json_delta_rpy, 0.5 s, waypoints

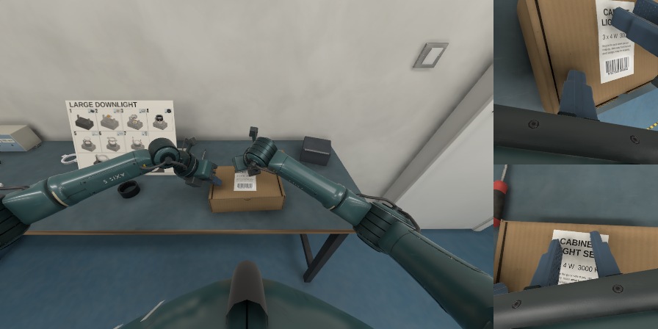R 583 5 902, 61 20 -77, 32 -95 0, 36. L 511 99 895, 29 -50 -81, -34 -85 40, 0. Base. Head 0 41. Camera 113 0 1324, 75 0 -66, 0 -100 0

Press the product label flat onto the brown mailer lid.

{"right": {"position": {"x": -22.6, "y": 0.6, "z": -13.6}, "rotation": {"roll": 0.2, "pitch": -0.3, "yaw": -0.4}}, "left": {"position": {"x": -0.4, "y": 0.0, "z": -9.3}, "rotation": {"roll": 0.0, "pitch": 0.0, "yaw": 0.5}}, "base": {"forward": 0.1, "left": -0.1, "turn_left": 0.0}, "head": {"pan": -0.1, "tilt": -0.1}}
